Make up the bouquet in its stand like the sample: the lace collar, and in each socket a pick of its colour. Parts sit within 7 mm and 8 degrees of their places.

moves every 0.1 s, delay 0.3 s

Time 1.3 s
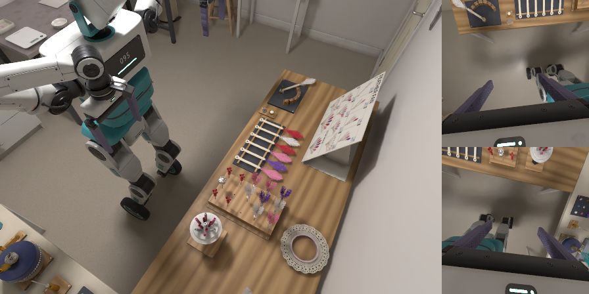C555 R424667381500600500455500411128e356597350 L491659518500600500455500411128e446610575

hold
B500500497
B501500488
B501500475
B502500462
R499500499 L500500499 B502500452
B503500443
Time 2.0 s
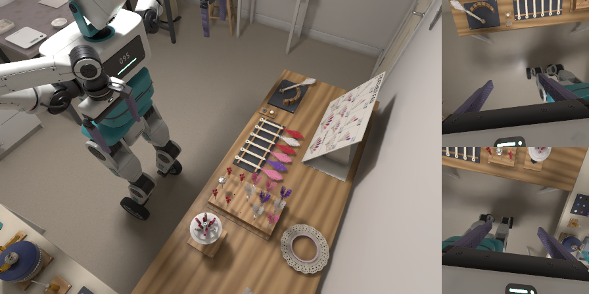C555 R421667380500600500451500413128e352597351 L493659514500600500452500412128e450610573

L500500499 B503500435
B504500429
L500500499 B504500426
B504499425
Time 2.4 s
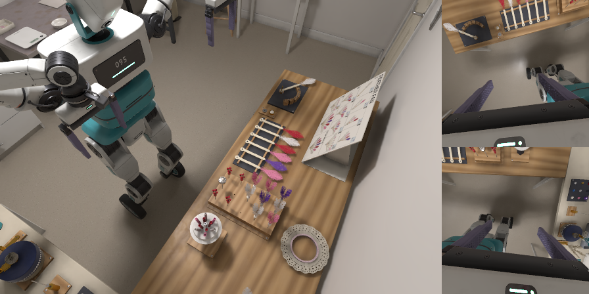C555 R409667374500600500439500420128e339597355 L500659497500600500440500420128e463610564

B503499425
R499500500 B503500427
B503500432
B503500440
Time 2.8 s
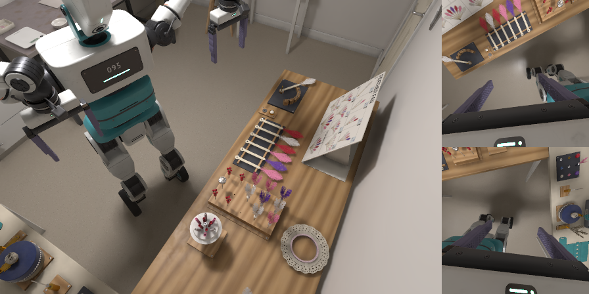C555 R387667369500600500421500438128e312597370 L506659465500600500421500438128e489610536

B503500448
B502500458
R501500500 L500500501 B502500469
B501500481
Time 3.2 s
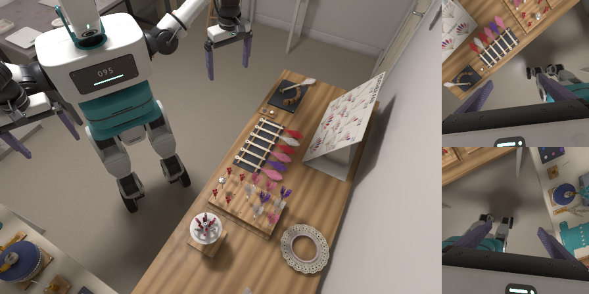C555 R370667370500600500411500454128e296597385 L505659441500600500411500454128e502610514

L501500501 B502500493
R501500500 L501500501 B508500500
R501500500 B521500501
B535500500
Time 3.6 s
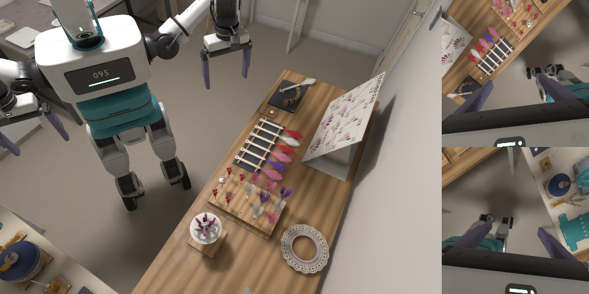C555 R365667370500600500408500460128e292597390 L504659433500600500408500460128e505610506

B547500500
B555500500
B560500500
B560500500
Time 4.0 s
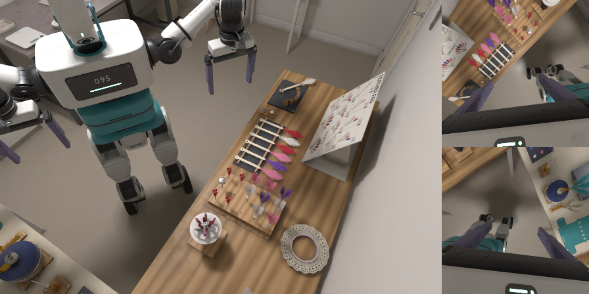C555 R370667358500600500408500460128e298597377 L509659421500600500408500460128e511611494

B557500500
B551500500
B543500501
B531500501
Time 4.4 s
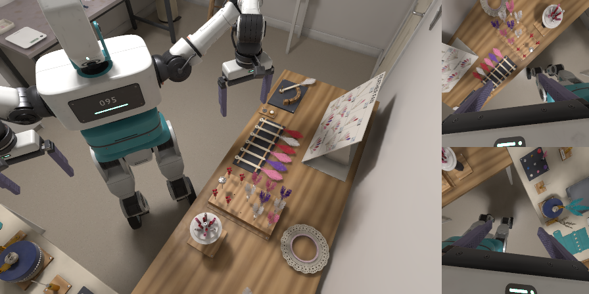C555 R381667334500600500408500460128e308597353 L520659397500600500408500460128e521610470

B517500500
B504500502
B499500509
B499500519
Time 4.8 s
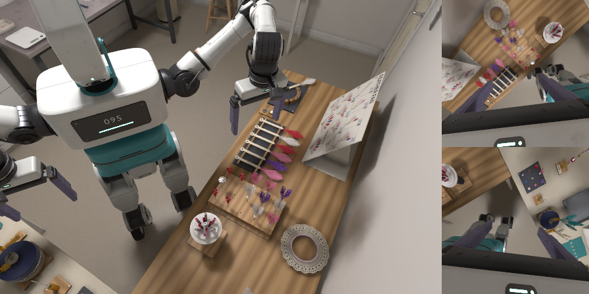C555 R387667320500600500408500460128e314597341 L526660384500600500408500460128e526610458

B501500530
L501501500 B503500540
R501500500 B504500549
B504500557
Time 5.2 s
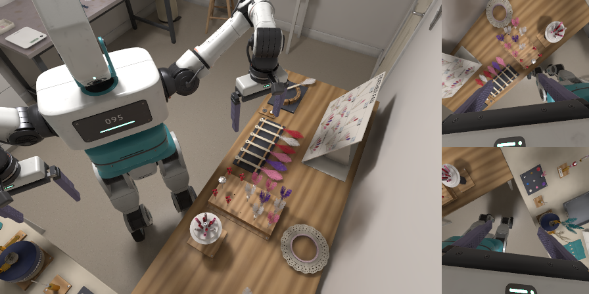C555 R392667320500600500411500455128e318597335 L527659391500600500411500455128e524610464

B503500564
B504500570
L500500501 B504500574
B504500577
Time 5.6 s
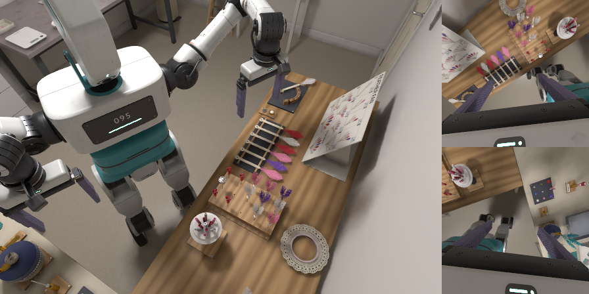C555 R409667317500600500420500441128e333597320 L529659410500600500420500440128e514611481

B504501578
B504501578
B504500576
B504500574
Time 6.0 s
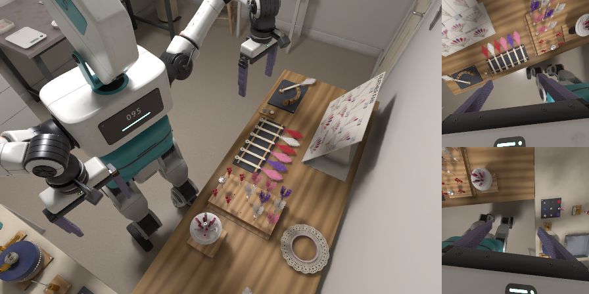C555 R431667318500600500436500423128e358597303 L527659437500600500436500423128e496611503

R500500500 B503500569
B503500563
B503500556
B503500548
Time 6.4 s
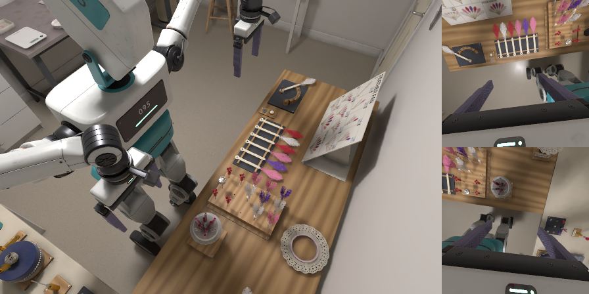C555 R453667324500600500455500411128e384597293 L520659462500600500455500411128e474611519

B502500538
R499500499 B501500528
L500500499 B501500518
B501500508
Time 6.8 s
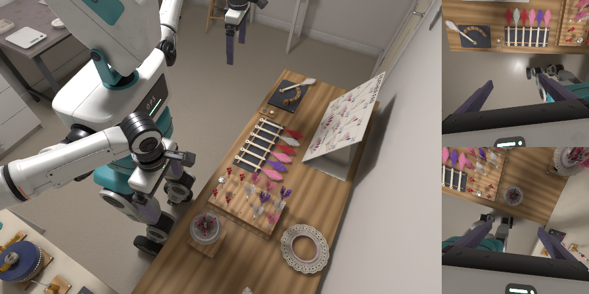C555 R466667331500600500468500405128e403597290 L511659477500600500468500405128e458611527

L501500499
hold
hold
hold
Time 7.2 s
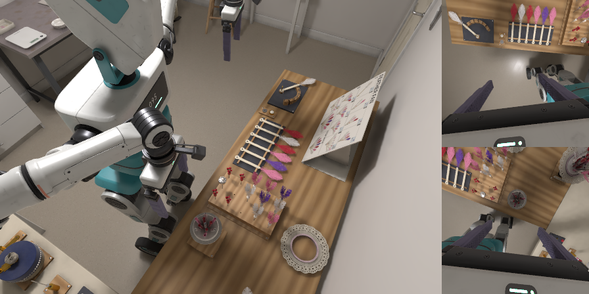C555 R469667333500600500472500404128e407597290 L510660480500600500472500404128e455611528

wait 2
L500500499499500500500
L501502495497499500500
L502504490494499501500
L502506484491498501500e502505502
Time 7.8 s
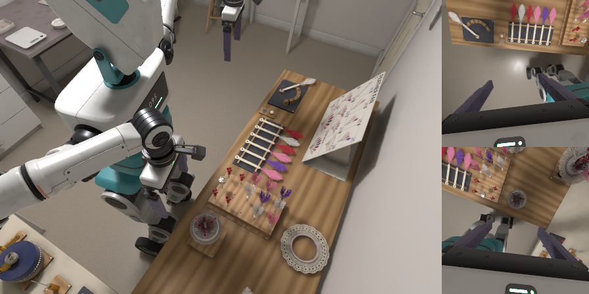C555 R469667333500600500471500404128e407597290 L510659480500600500472500404128e455611528

L503507478488496501500e501506503
L503506472485495502500e503509505
L505505466481494503500e505513506
L506503461478493504500e505515506
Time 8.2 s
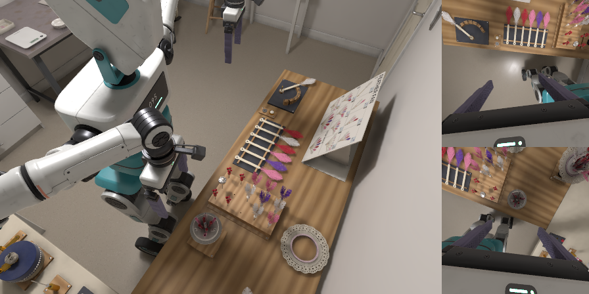C555 R469667333500600500472500404128e407597290 L510661474499599489474489404128e456613529

L507498458475491505500e505518507
L509493455473489506500e506521508
L512487453470487508500e508523507
L516481453468485511500e507524507
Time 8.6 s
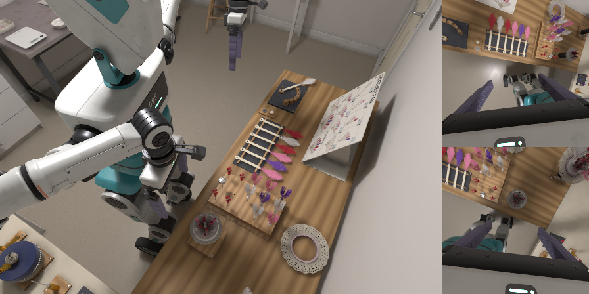C555 R469667333500600500471500404128e407597290 L512663461497593465483465408128e457617530

L521474456467483514500e509526506
L527469461466481517500e509529506
L534467468465479521500e511531504
L541467477465478524500e510531503
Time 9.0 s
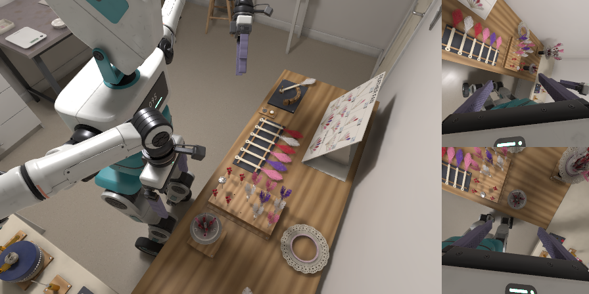C555 R469667333500600500472500404128e407597290 L518656438497564423511424436128e461629534

L549471486465477528500
L556479495466476532500
L561492503467475535500
L564508509468476538500
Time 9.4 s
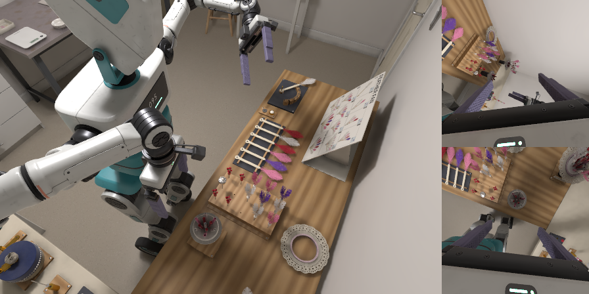C555 R469667333500600500471500404128e407597290 L531644427509525403546413482128e465639535

L564527513470477542500e512535494
L560545513472478546500
L549563508474480549500
L535578499474483553500
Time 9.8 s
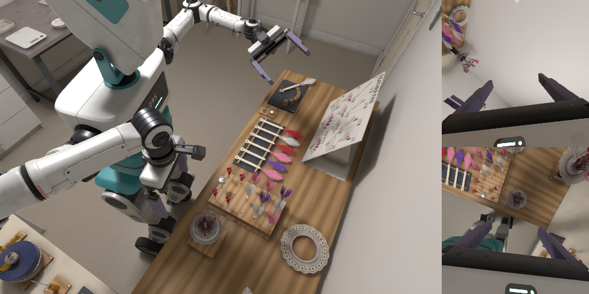C555 R469667333500600500472500404128e407597290 L560642428545488412581464547128e471657533

L520588487473485557500e515535483
L504590477474487559500e517536478
L492585472478490557500e517532477
L488575475482491553500e517525477
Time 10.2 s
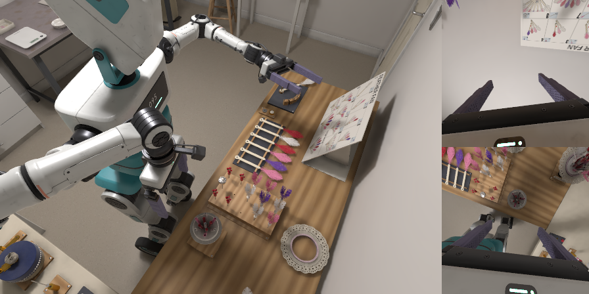C555 R469667333500600500471500404128e407597290 L579671430573504431560546566128e478672527

L487564479485491549500
L485554481488492545500
L482544480490494542500
L478533478491497540500
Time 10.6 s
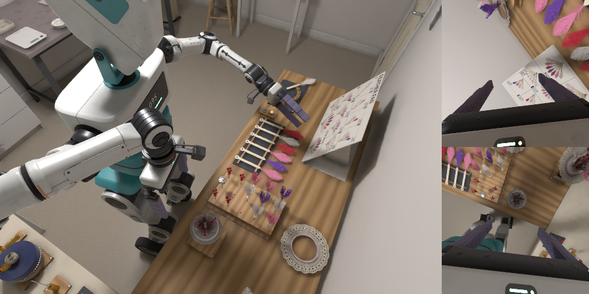C555 R469667333500600500472500404128e407597290 L577707419564542435489588546128e485684517

L473523476491499537500
L469514474492501534500
L467505473493502532500e515503480
L468497474493503529500e514500481
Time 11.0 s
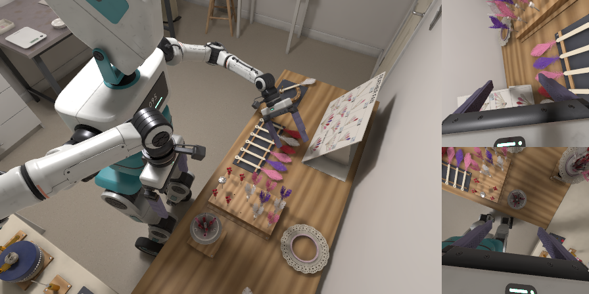C555 R469667333500600500471500404128e407597290 L568724409534563431435569531128e492688507

L470492477493505526500e512500482
L472488479494506523500e511500483
L475486482494505520500e510500485
L478485485495505517500
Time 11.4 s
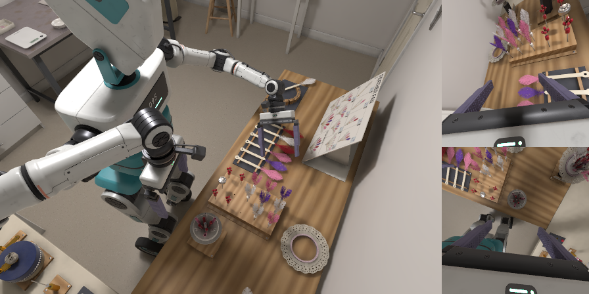C555 R469667333500600500472500404128e407597290 L554726398501564423410535528128e498689499

L481485488496505514500
L485486491496504511500
L489489493497503509500
L492492495498503506500e504497495
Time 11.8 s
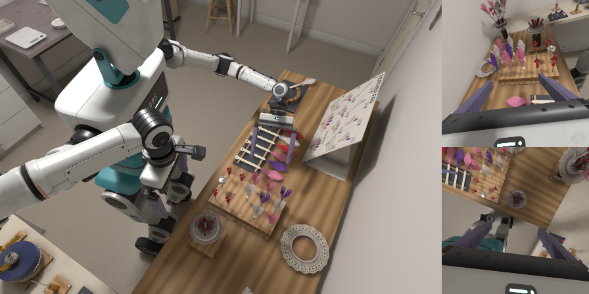C555 R469667333500600500472500404128e407597290 L543719390477554419406510533128e501689492

L495495497499502503500
hold
hold
hold
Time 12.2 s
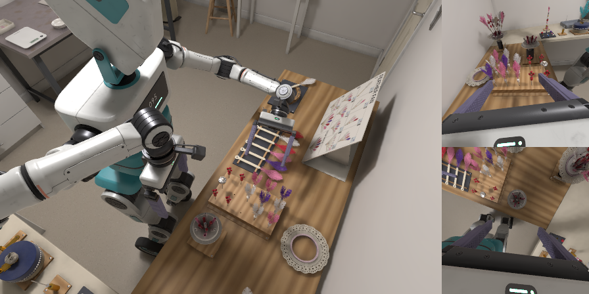C555 R469667333500600500472500404128e407597290 L538715387467547418407501538128e503689490

hold
R501500501501502499500
R503500504504504498500
R505499506507507498500e494504497
R508497509510511497500e491504497
R511495511514514495500e487507494
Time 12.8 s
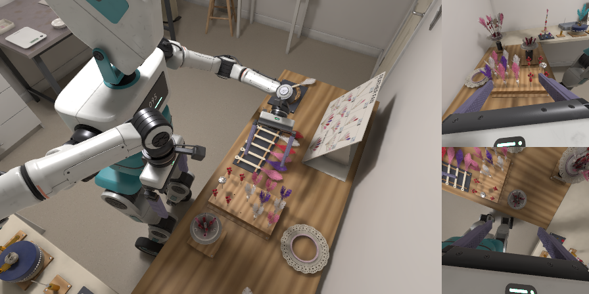C555 R469667333501600501470502405128e406597289 L538715387467547418407500538128e503689490

R514493513517517494500e485510492
R518490514520521494500e484513492
R523485515524524494500e482515491
R527478513528526494500e481518490
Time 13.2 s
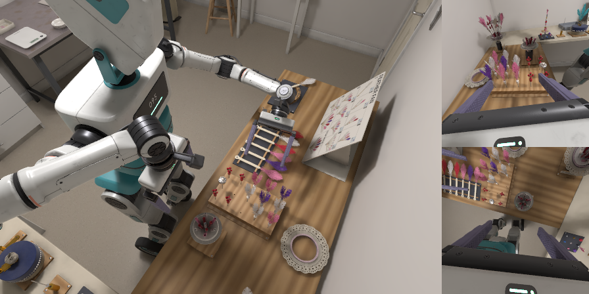C555 R473666337509598518454520414128e401600287 L538715388467547418407500538128e503689490

R531471510531528494500e481521489
R535465505535529495500e482525488
R537459498539531496500e483528488
R539454488543532498500e484532488
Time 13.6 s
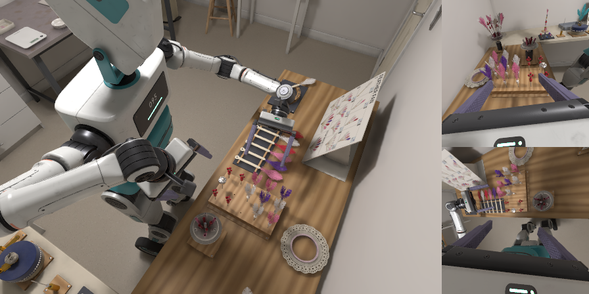C555 R484658343529583547431552450128e393608283 L538715388467547418407500538128e503689490

R540450478547531499500e487534488
R540451466551530501500e491537488
R539455453554529503500
R538464443557527505500
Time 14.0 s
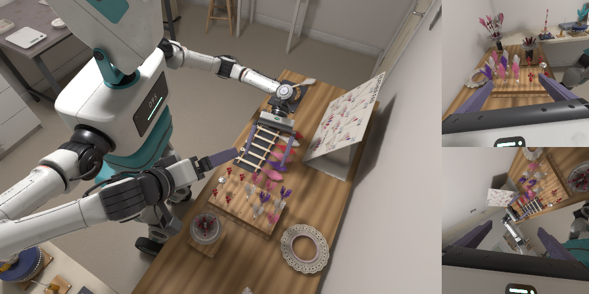C555 R498642342556551565425565514128e388617279 L538715388467547418407500538128e503689490

R537477436559525507500
R536494433560522509500
R536512434561520511500
R537530438562518513500
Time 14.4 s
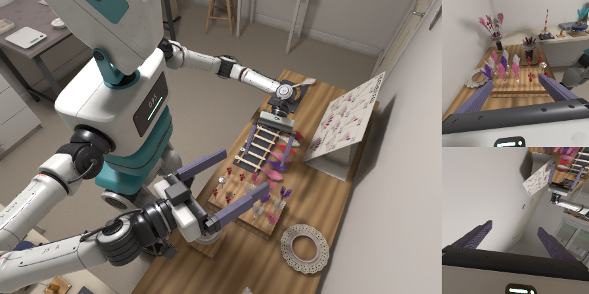C555 R517621319586498551449509586128e386638273 L538715387467547418407500538128e503689490

R538546444561517515500e528536495
R538556449558516517500e532527497
R536556459552515517500e534519498
R533558471545512517500e535514500
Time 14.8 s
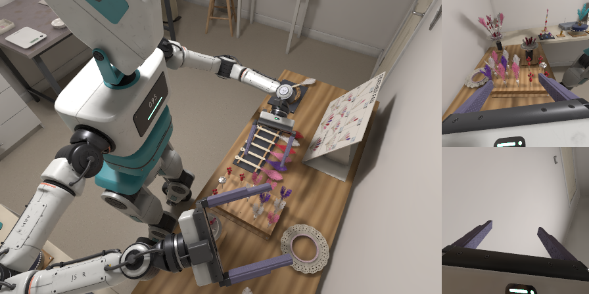C555 R533630291598484513480425563128e395655270 L538715387467547418407500538128e503689490

R530554485540509518500e535508501
R526552498536507519500e535503502
R523549511533505519500e535499503
R519545521530503520500e534494504
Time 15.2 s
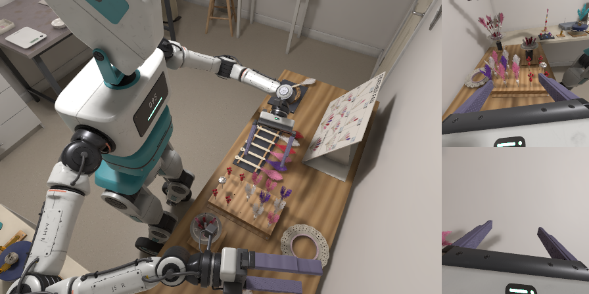C555 R546651276599506491506400502128e407661269 L538715387467547418407500538128e503689490

R514539527527502520500e533490505
R510532531525502519500e531488506
R507525532522502519500e529485507
R504519530520501518500e528485508
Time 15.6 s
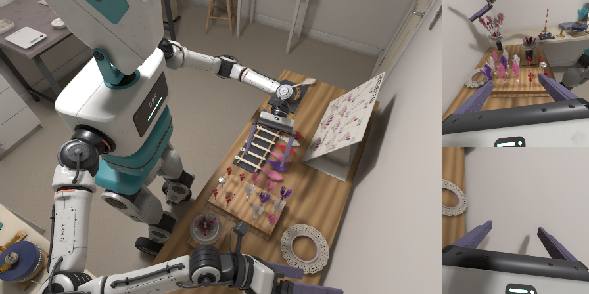C555 R558675281590543497535422447128e425660271 L538715387467547418407500538128e503689490

R502513528518502516500e524484508
R501508525516502514500e520482507
R500502522514502512500e517482508 Le500501499
R499499519513502511500e516484508
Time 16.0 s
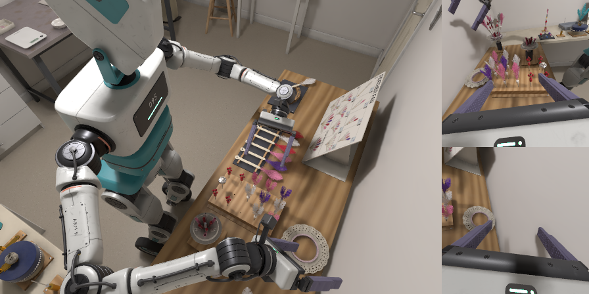C555 R560686295575564513550456425128e437653274 L538715388467547418407500538128e503689490

R499496517511503510500e515484508
R499495514509503508500e512485507
R499494512507502507500e508487506
R499494510506501506500e509490506
